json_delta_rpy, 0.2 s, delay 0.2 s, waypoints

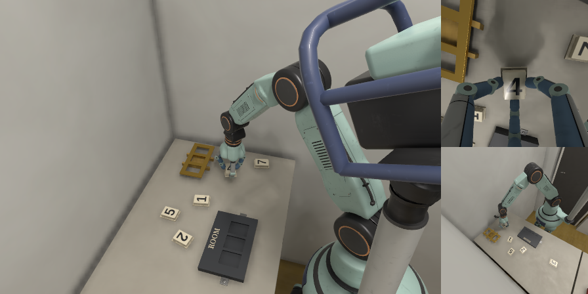R 471 -167 54, 7 -3 -100, -99 -13 -7, 39, tips 0 -29 146, 24 15 146, -23 13 146. Base. Camera 26 543 920, 42 -61 -67, -83 -56 -2

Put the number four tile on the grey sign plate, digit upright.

{"arm": {"position": {"x": -34.0, "y": 49.8, "z": 17.3}, "rotation": {"roll": -2.0, "pitch": -3.5, "yaw": 12.6}, "grip": 0.17, "thumb": {"thumb_x": 0.0, "thumb_y": 8.2, "thumb_z": -2.4}, "index": {"index_x": -10.0, "index_y": -9.0, "index_z": -4.0}, "middle": {"middle_x": 9.3, "middle_y": -5.2, "middle_z": -3.8}}, "base": {"forward": -0.7, "left": 0.0, "turn_left": 0.0}}
